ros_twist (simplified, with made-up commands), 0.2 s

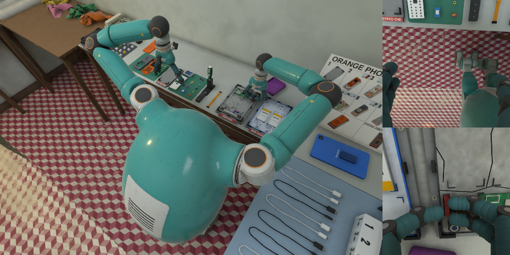R 536 -46 11, 0 0 -100, 0 100 0, 5, tips 0 -12 129, 12 10 131, -12 10 131. L 277 279 200, 0 0 -100, 0 -100 0, 126, tips 0 75 145, 12 -74 147, -12 -74 147. Base. Camera -213 -258 827, 42 38 -82, 59 -80 -6

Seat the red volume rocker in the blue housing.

right_twist: {linear: {x: 0.000, y: 0.001, z: -0.019}, angular: {x: 0.00, y: 0.00, z: 0.00}}
right_gripper: {position: 0.004}
right_thumb: {thumb_x: 0.000, thumb_y: 0.000, thumb_z: 0.000}
right_index: {index_x: 0.000, index_y: 0.000, index_z: 0.000}
right_middle: {middle_x: 0.000, middle_y: 0.000, middle_z: 0.000}
left_twist: {linear: {x: 0.000, y: 0.000, z: 0.000}, angular: {x: 0.00, y: 0.00, z: 0.00}}
left_gripper: {position: 0.126}
left_thumb: {thumb_x: 0.000, thumb_y: 0.000, thumb_z: 0.000}
left_index: {index_x: 0.000, index_y: 0.000, index_z: 0.000}
left_middle: {middle_x: 0.000, middle_y: 0.000, middle_z: 0.000}
cmd_vel: {linear: {x: 0.000, y: 0.000}, angular: {z: 0.00}}
